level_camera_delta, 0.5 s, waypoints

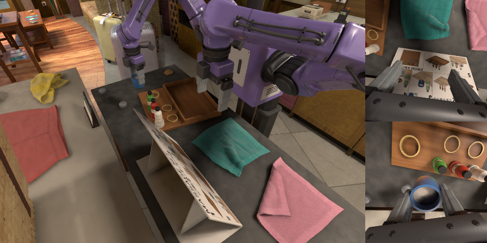R -220 490 824, -1 100 -1, 69 0 -73, 54. L 76 350 481, 0 100 0, 49 0 -87, 94. Base. Camera 673, -2 68 73, 100 2 0

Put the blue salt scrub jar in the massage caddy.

R536504568500500499496 L500500500500500500500 B500500499
